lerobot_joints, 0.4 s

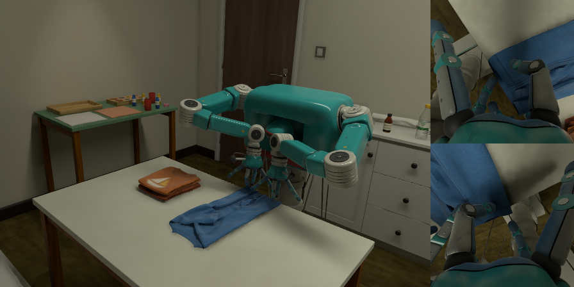R joints 86 26 -89 131 66 -83 -70, 266 -39 30, 16 4 -99, -95 -25 -16, 34, tips 0 -24 123, 96 0 108, 0 24 123, -96 0 109. L joints 73 32 -80 134 -115 98 134, 280 94 29, 16 6 -99, 93 33 17, 34, tips 0 24 123, 92 0 112, 0 -23 123, -95 0 110. Torso joints 376. Base. Camera 1328 719 655, -70 -63 -33, -68 73 3
{"right_j1.pos": 85.9, "right_j2.pos": 25.8, "right_j3.pos": -88.9, "right_j4.pos": 130.6, "right_j5.pos": 66.5, "right_j6.pos": -82.9, "right_j7.pos": -70.5, "right_grip.pos": 27, "right_thumb_x.pos": 0.0, "right_thumb_y.pos": -23.5, "right_thumb_z.pos": 123.2, "right_index_x.pos": 96.2, "right_index_y.pos": 0.0, "right_index_z.pos": 108.2, "right_middle_x.pos": 0.0, "right_middle_y.pos": 23.6, "right_middle_z.pos": 123.4, "right_ring_x.pos": -96.1, "right_ring_y.pos": 0.0, "right_ring_z.pos": 108.7, "left_j1.pos": 73.3, "left_j2.pos": 32.1, "left_j3.pos": -80.2, "left_j4.pos": 133.5, "left_j5.pos": -115.1, "left_j6.pos": 97.6, "left_j7.pos": 134.2, "left_grip.pos": 27, "left_thumb_x.pos": 0.0, "left_thumb_y.pos": 23.8, "left_thumb_z.pos": 123.3, "left_index_x.pos": 92.0, "left_index_y.pos": 0.0, "left_index_z.pos": 112.2, "left_middle_x.pos": 0.0, "left_middle_y.pos": -23.2, "left_middle_z.pos": 122.8, "left_ring_x.pos": -94.7, "left_ring_y.pos": 0.0, "left_ring_z.pos": 110.0, "t1.pos": 375.9, "forward.pos": 0.0, "left.pos": 0.0, "turn_left.pos": 0.0}

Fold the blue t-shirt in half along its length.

{"right_j1.pos": 85.0, "right_j2.pos": 24.5, "right_j3.pos": -91.8, "right_j4.pos": 129.8, "right_j5.pos": 62.3, "right_j6.pos": -81.7, "right_j7.pos": -72.9, "right_grip.pos": 27, "right_thumb_x.pos": 0.0, "right_thumb_y.pos": -23.6, "right_thumb_z.pos": 123.2, "right_index_x.pos": 96.2, "right_index_y.pos": 0.0, "right_index_z.pos": 108.1, "right_middle_x.pos": 0.0, "right_middle_y.pos": 23.7, "right_middle_z.pos": 123.3, "right_ring_x.pos": -95.6, "right_ring_y.pos": 0.0, "right_ring_z.pos": 108.4, "left_j1.pos": 72.0, "left_j2.pos": 31.1, "left_j3.pos": -83.0, "left_j4.pos": 133.2, "left_j5.pos": -119.2, "left_j6.pos": 97.3, "left_j7.pos": 134.0, "left_grip.pos": 27, "left_thumb_x.pos": 0.0, "left_thumb_y.pos": 24.2, "left_thumb_z.pos": 123.2, "left_index_x.pos": 96.0, "left_index_y.pos": 0.0, "left_index_z.pos": 108.2, "left_middle_x.pos": 0.0, "left_middle_y.pos": -23.6, "left_middle_z.pos": 122.9, "left_ring_x.pos": -96.0, "left_ring_y.pos": 0.0, "left_ring_z.pos": 108.7, "t1.pos": 375.9, "forward.pos": 0.0, "left.pos": 0.0, "turn_left.pos": 0.0}
